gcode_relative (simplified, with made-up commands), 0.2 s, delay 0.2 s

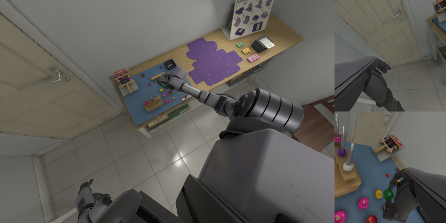R 454 -444 894, 0 -1 -100, 100 2 0, 13, tips 15 25 109, 22 64 110, 5 43 69, -12 41 61, -27 38 55. L 390 290 1015, 0 0 -100, -100 0 0, 96, tips 15 12 123, 26 -105 124, 5 -106 125, -16 -106 122, -40 -102 103. Base. Camera 187 -45 1710, 16 -27 -95, -86 -51 0

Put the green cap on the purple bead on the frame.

T1 G91 G1 X1.3 Y36.1 Z29.6 A-0.3 B-0.1 C1.2 S9.9
